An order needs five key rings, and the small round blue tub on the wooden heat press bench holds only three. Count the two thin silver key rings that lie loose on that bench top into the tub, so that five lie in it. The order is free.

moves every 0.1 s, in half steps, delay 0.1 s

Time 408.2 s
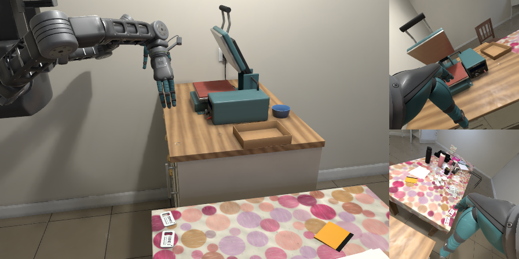C525 R476592511507599510515509402096t515488623i521606624m504606625r487607622e406530467 L452590623512599492403510480096t515512623i521394624m504394625r487393622e370581687

hold
B501500497
B503500490
B506500480
B509500469
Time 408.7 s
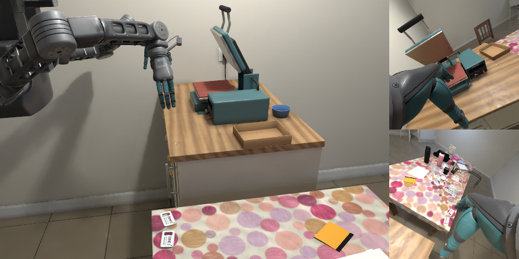C525 R476592508507599510514509401096t515488623i521606624m504606625r487607622e406530466 L453590621512599492402510481096t515512623i521394624m504394625r487393622e372581687

B513500459
B516501450
B519502442
B521503434
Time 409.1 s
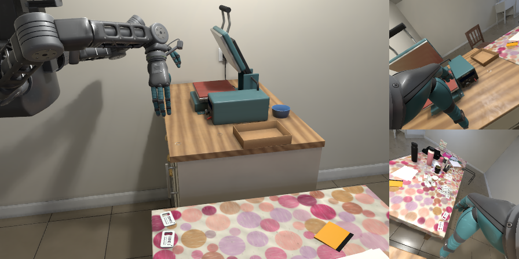C525 R474592491508599509502509400096t515488623i521606624m504606625r487607622e400530458 L466590605511599490401510493096t515512623i521394624m504394625r487393622e390581682

B524504428
B526505423
B527507419
B527509416
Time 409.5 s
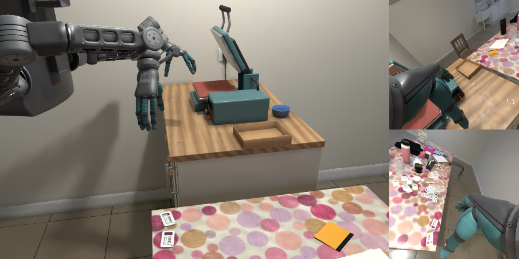C525 R467592464510599507481509402096t515488623i521606624m504606625r487607622e389530448 L483590577508599488402510514096t515512623i521394624m504394625r487393622e424581668

B527511414
B526512414
B525514416
B524515419
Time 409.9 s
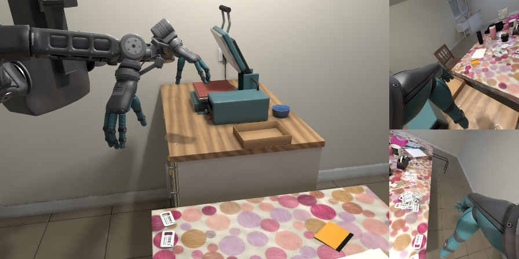C525 R452592438512599505458509410096t515488623i521606624m504606625r487607622e372530441 L495590544505599487408510538096t515512623i521394624m504394625r487393622e459581647

B522515422
B519515427
B515515434
B513513442
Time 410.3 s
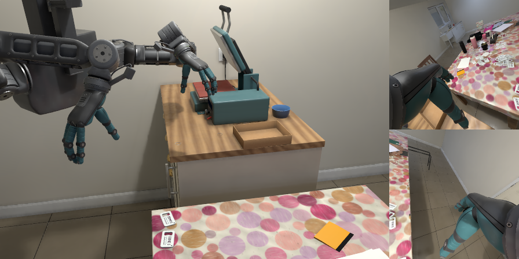C525 R434592420512599502439509421096t515488623i521606624m504606625r487607622e356530440 L498590515502599486418510557096t515512623i521394624m504394625r487393622e487581622

B511511450
B509510459
B506508468
B504505479
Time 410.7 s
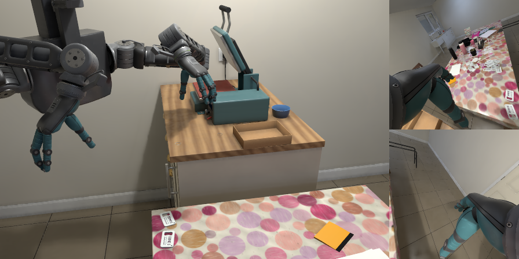C525 R421592413512599500430509429096t515488623i521606624m504606625r487607622e344530444 L497590499501599486426510566096t515512623i521394624m504394625r487393622e501581603

B502502489
hold
hold
hold
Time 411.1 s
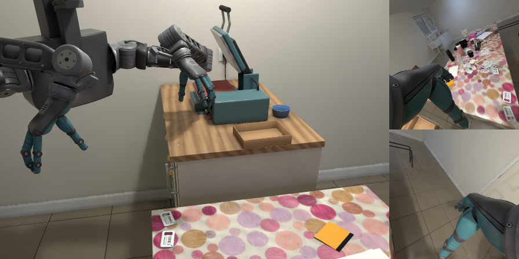C525 R417592412512599500427509432096t515488623i521606624m504606625r487607622e341530445 L496590494500599486429510569096t515512623i521394624m504394625r487393622e504581598

hold
hold
hold
hold
Lm500503500
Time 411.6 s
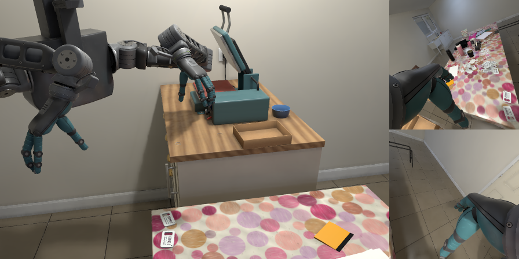C525 R417592412512599500427509432096t515488623i521606624m504606625r487607622e341530445 L496590494500599486429510569096t515512623i521394624m504394625r487393622e504581598

Li498500500m500520498r500513502
Li496500500m500547483r501546492
Li495500500m502555459r502561468
Lm502538455r502548450
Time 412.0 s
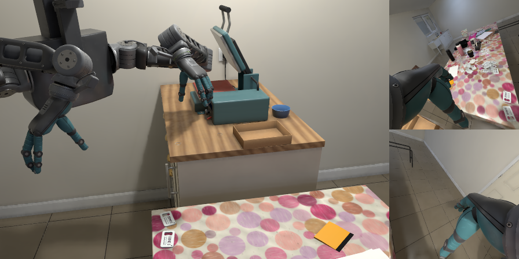C525 R417592412512599500427509432096t515488623i521606624m504606625r487607622e341530445 L496590494500599486429510569084t515512623i518395624m504431616r488427619e504581598

Li498500500m502514468r502521458
hold
hold
L496504507500494500500t500498501i500502501r500499495
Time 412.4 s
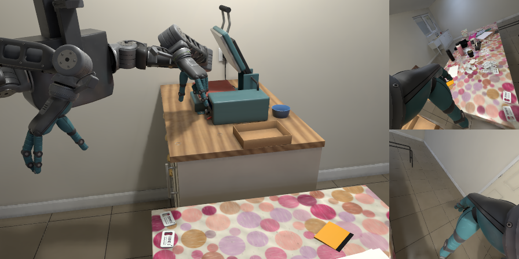C525 R417592412512599500427509432096t515488623i521606624m504606625r487607622e341530445 L496590494500599486429510569072t515512623i516395624m506456575r490461571e504581598

L490510517499488502500t500488501i500511501
L482514531498480503500i500512501
R500500500 L475516539498474503500t500487501i500512498
L472522541498468503500i500512489
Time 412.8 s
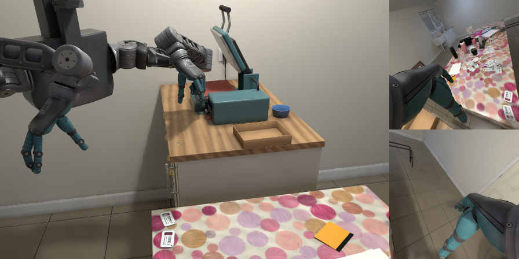C525 R417592412512599500427509432096t515488623i521606624m504606625r487607622e341530445 L494592499500599484422510561055t515501626i516407625m506456575r490460566e504581600

L471530539498464503500t500497498i500514483
L473536535498462503500t500494493i501511486
L475536532496460502500t500490485i501508493e501504494
L479536529496460502500t500490484i500503498e503490495
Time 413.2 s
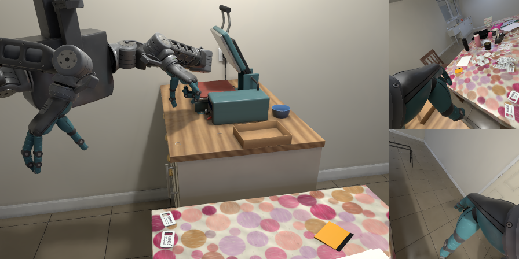C525 R417592412512599500427509432096t515488623i521606624m504606625r487607622e341530445 L488598506502598482409509539037t516492621i516423609m506456575r490460566e504583601

L480536528496460502500t500490488i500503499e503478490
L480536528496460502500t499500501i500503499e502474485
L481536526496460502500t500494502i501510498m500500497r500500498e503476483
L482536524496462502500t501497498i500502500m500500499r500500499e502470480
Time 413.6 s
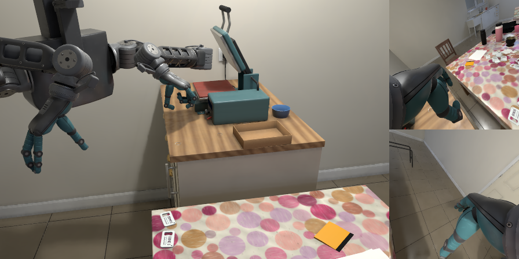C525 R417592412512599500427509432096t515488623i521606624m504606625r487607622e341530445 L484605512506598480401508512026t515484610i517428607m506456574r490460566e504580600

L483536522495462501500t502489493i501506498m500500498r500500498e504452481
Re500502500 L483534522495460501500t500503497i499495501m500500502r500500501e501436478
L483534525495460501500t500501499i500498500m500500501e496434470
L484534523495460501500i499495502e494442467
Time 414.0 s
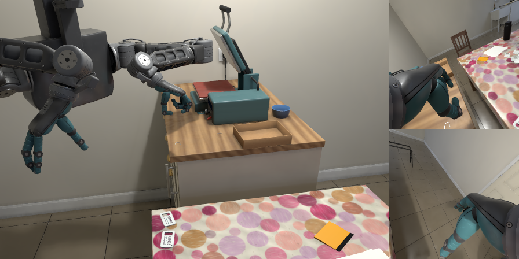C525 R417592412512599500427509432096t515488623i521606624m504606625r487607622e341530445 L480613517510597478402507484020t516478606i517431607m506456574r490460565e505571596

L486536524496460500500e493454464
L486536524496460500500e493462464
L483536525496460500500i500499500e492474461
L483538525494460499500e491478460
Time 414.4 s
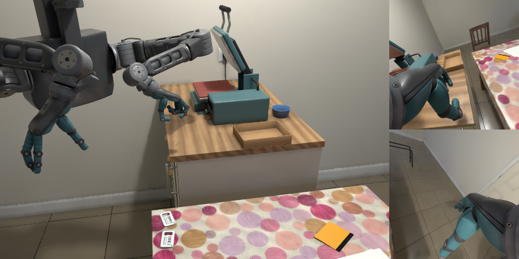C525 R417592412512599500427509432096t515488623i521606624m504606625r487607622e341530445 L478619521516596478408506461022t516479606i517428608m506456574r490460566e503561589

L483538525494460499500e490478462
L485540526495460497500e490474462
L486540529497460498500e486478460
L487542532497460498500e488478465
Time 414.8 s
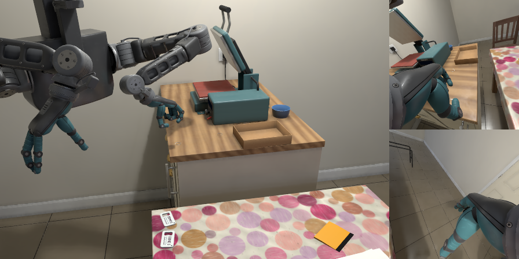C525 R417592412512599500427509432096t515488623i521606624m504606625r487607622e341530445 L474628527524595480425505434022t516479606i517427608m506456574r490460566e501556581

L488544532495462497500e487480467
L490544533495464497500e488484472
L494540531497468498500e491490479
L497534526498476499500e496502486
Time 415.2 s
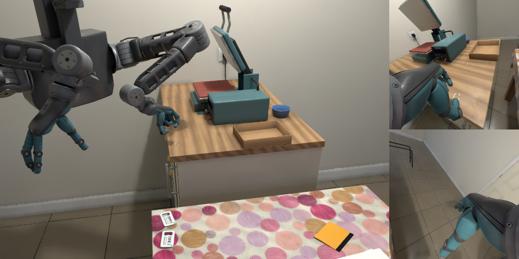C525 R417592412512599500427509432096t515488623i521606624m504606625r487607622e341530445 L472637534530594484445504416022t516479606i517427608m506456574r490460566e499552574

L497526517498484499500
hold
L499504502
hold
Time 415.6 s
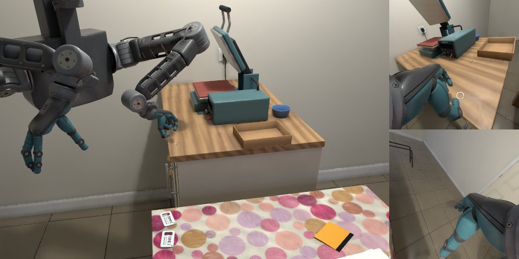C525 R417592412512599500427509432096t515488623i521606624m504606625r487607622e341530445 L472641537532594487454503411022t516479606i517427608m506456574r490460566e498553572

hold
L506508501t500498500i500502499
L511514504t501494499i501507498m500500498r500500498
L517524507t500497500i500503499m500501500r500500499
L518530508t501493499i501507498m500500498r500500498
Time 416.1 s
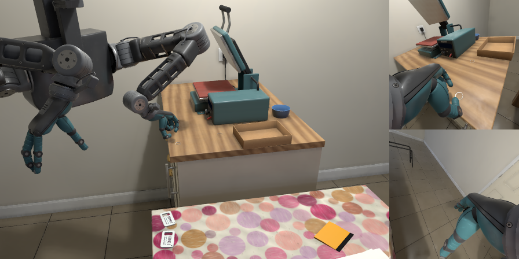C525 R417592412512599500427509432096t515488623i521606624m504606625r487607622e341530445 L473643537532594487454503411018t517476606i517430607m506456573r490460566e499554573

L518536508t500502501i500497501m500500501r500500501
L517540507
L510540506m500500502
L505534503
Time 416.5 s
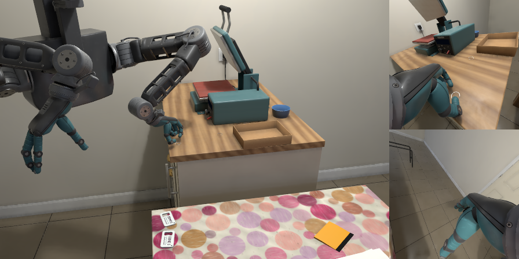C525 R417592412512599500427509432096t515488623i521606624m504606625r487607622e341530445 L477651539532594487454503411017t517476606i517430607m506456574r490460565e500557574

L501524498
L500518500
hold
L501512503
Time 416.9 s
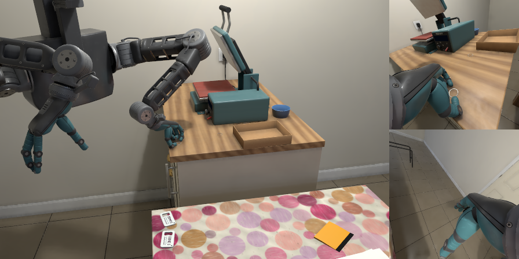C525 R417592412512599500427509432096t515488623i521606624m504606625r487607622e341530445 L477654539532594486454503412017t517475604i517429607m506456574r490460566e500560573

Lt499502503i499500501
Lt499503503
Lt500498503i500504501
L501508503i500504501
L501506503t500497502i500505500
L501506503i501505500
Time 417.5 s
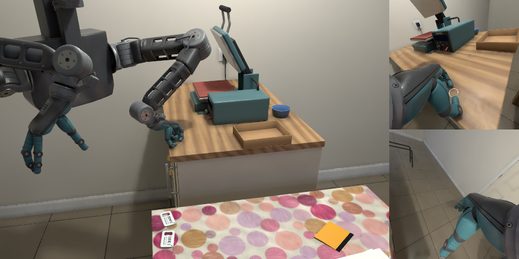C525 R417592412512599500427509432096t515488623i521606624m504606625r487607622e341530445 L477654539532594486453502412015t518475605i517433608m506456574r490460566e500560573

R500500500 Lt500497501i501505500
Li501505500
Lt499502501i500505500
Li500502500
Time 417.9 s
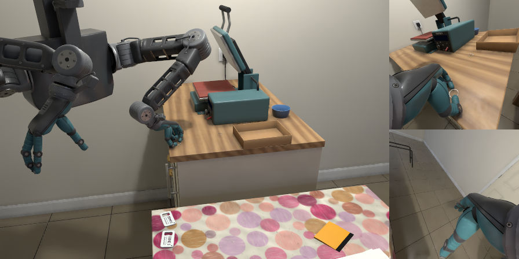C525 R417592412512599500427509432096t515488623i521606624m504606625r487607622e341530445 L477654539532594486454502411010t518473605i518438608m506456574r490460566e500560573

Lt499499501i500501499m500500499
Lt499495500i500502498m500500497r500500497
hold
Lt499496500i501505498m500500497r500500497
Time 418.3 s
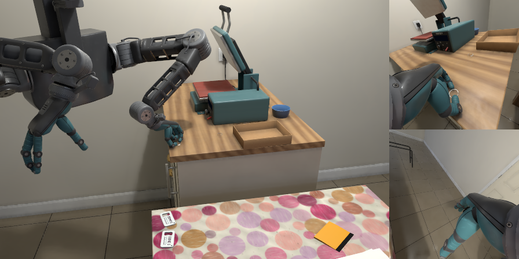C525 R417592411512599500427509432096t515488623i521606624m504606625r487607622e341530445 L477654539532594486454503411010t518471605i518438608m506456572r490460564e500560573

L501506505m500500497r500500497
Lm500500497
L501502505m500500497r500500497
L501498505
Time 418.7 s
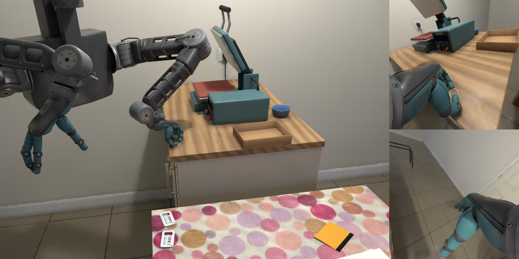C525 R417592412512599500427509432096t515488623i521606624m504606625r487607622e341530445 L477654539532594486454503411009t519471606i518437608m506456569r490460561e500560573

L501490503m500500497r500499497
L502484501
L510474499500498500500t499499498i501505498m500500497
L522470499t499500499i500504499m500499499r500499500
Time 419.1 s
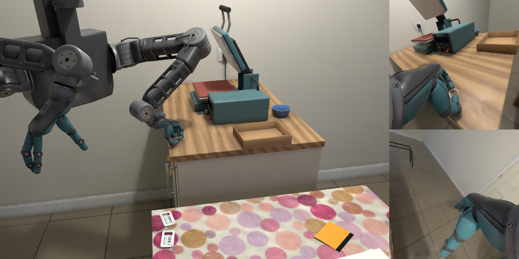C525 R417592412512599500427509432096t515488623i521606624m504606625r487607622e341530445 L477652540532594487454503411009t518471607i518437608m506456565r490459557e500559574

L545470498500496500500m500500501r500499501
L567470499500494500500m500500503r500500502
L589466502500492500500
L599460504500492500500
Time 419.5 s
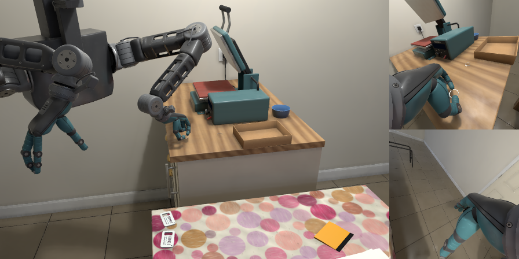C525 R417592412512599500427509432096t515488623i521606624m504606625r487607622e341530445 L488646539532594488457503410009t518472607i518438609m506456567r490458559e501555582

L603456506500490500500e500476564
L602452510500490500500e496478560
L600450514500490500500
L599448515501488498500
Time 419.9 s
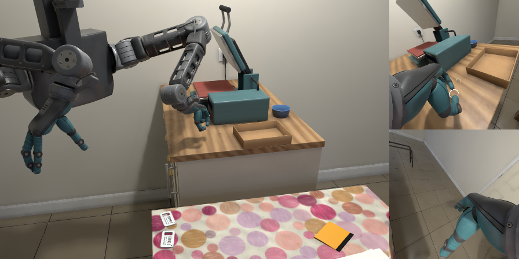C525 R417592412512599500427509432096t515488623i521606624m504606625r487607622e341530445 L509637541533594490463503407010t517472607i518438609m506456567r490458559e502550595

L598446517501488498500
L599446520500488500500
L598448526500488500500
L597450528500488500500e498508531
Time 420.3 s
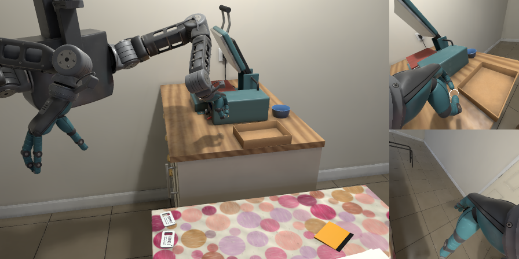C525 R417592412512599500427509432096t515488623i521606624m504606625r487607622e341530445 L527627544533594493470503405010t517472607i518438609m506456567r490458559e501549605

L596450530501488498500e499510525
L596452534501486498500e499506518
L597456539499486497500t500498498r500500501e499500511
L597460544498486499500e498498508
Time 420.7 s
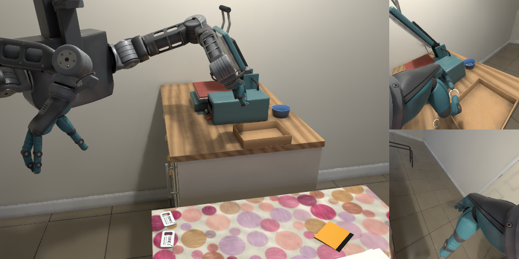C525 R417592412512599500427509432096t515488623i521606624m504606625r487607622e341530445 L547617551533594497479504402010t517472607i518438609m506456567r490458559e500550610

L597466548500488500500i501502499e501506503
L595472555501488498500i501503498e504514500
L593484560501488498500i501504498r500500499
L591494566501488498500t500498499m500500499
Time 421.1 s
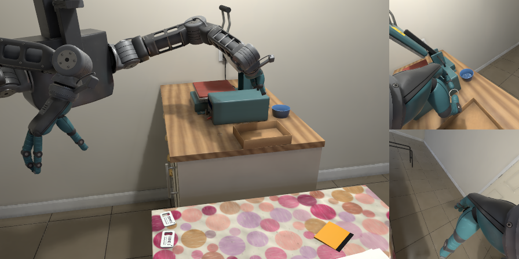C525 R417592412512599500427509432096t515488623i521606624m504606625r487607622e341530445 L567610561533594499488504401009t518471606i518437609m506456567r490458560e501551611

L587510570500488500500i501505498m500500498r500499498e507526492
L580524573501488498500t500497498i501506497m500500497r500499498e506532494
L572540576499488497500r500499498e508538493
L563552575499488497500m500499498r500499498e507538492
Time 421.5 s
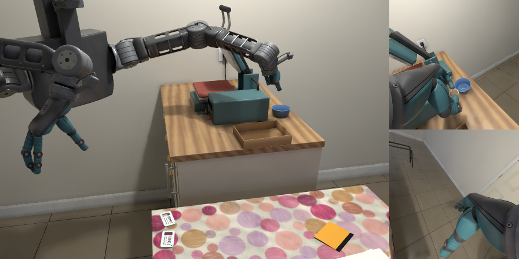C525 R417592412512599500427509432096t515488623i521606624m504606625r487607622e341530445 L585611575533594503497504400009t518471606i518437609m506456565r490458558e502556609

L554566575500490500500i500505497e510544487
L544576571500490500500e506542485
L535582564501492498500
L526582556501492498500
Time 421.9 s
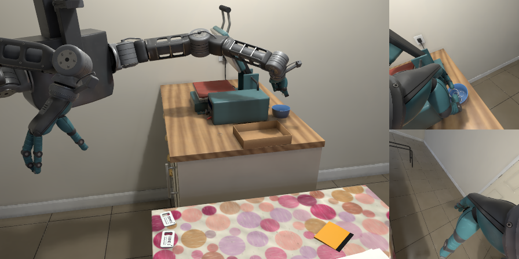C525 R417592412512599500427509432096t515488623i521606624m504606625r487607622e341530445 L596623591532594505505504400009t518470606i518437609m506455563r490457556e504564606

L518576545500494500500
L512566532498494499500
L507548520
L503534511t499499499i501504498
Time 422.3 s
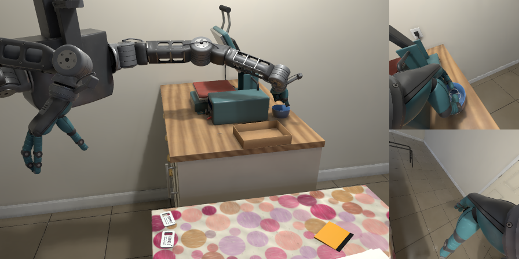C525 R417592412512599500427509432096t515488623i521606624m504606625r487607622e341530445 L601640601532594507511503401009t518470606i518437609m506455563r490457556e504573602

L501518505t499500499i501503499m500501502r500501502
Li501504498m500501503
Lt499500499m500501503r500501503
Lm500500502r500501502
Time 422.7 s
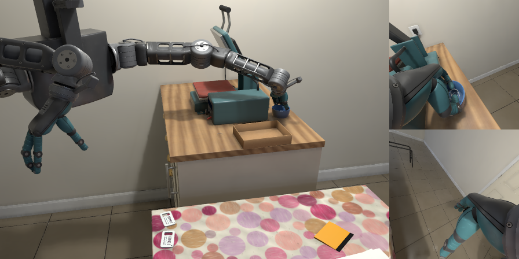C525 R417592412512599500427509432096t515488623i521606624m504606625r487607622e341530445 L601644602533594507511503401009t518471606i518437608m506456566r490458558e504575601

hold
hold
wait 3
L500498500i500501500
Lt501500500i500501500
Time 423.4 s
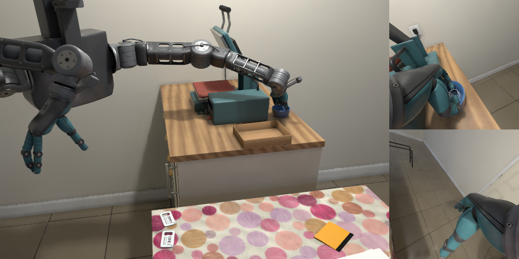C525 R417592412512599500427509432096t515488623i521606624m504606625r487607622e341530445 L601644602533594507511503401010t517471606i518438608m506456567r490459560e504575601

L500498500t500502500i500498500
Lt500505502i500496500
Lt499505500i499493500m500500501r500500501
Lt499502500m500501504r500501503
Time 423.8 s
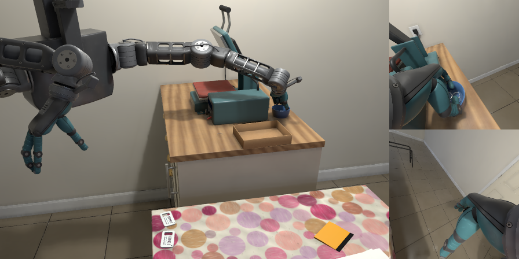C525 R417592412512599500427509432096t515488623i521606624m504606625r487607622e341530445 L601643602533594507511503401013t518473606i518436608m506456567r490459560e504575601

Lm500501505r500501505
Lm500500505
L500498500t500503500i500497499r500500503
L499486495
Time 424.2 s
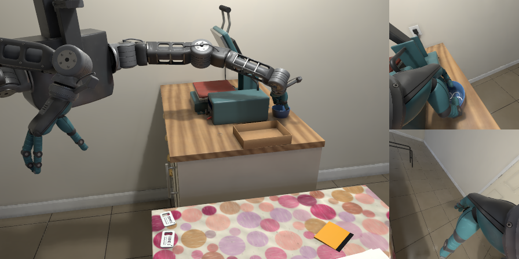C525 R417592412512599500427509432096t515488623i521606624m504606625r487607622e341530445 L601643602533594507511503401017t517476606i517430608m506457572r490460564e504575601

L497472489m500500501
L497454477
L493440464
L485428445500502500500
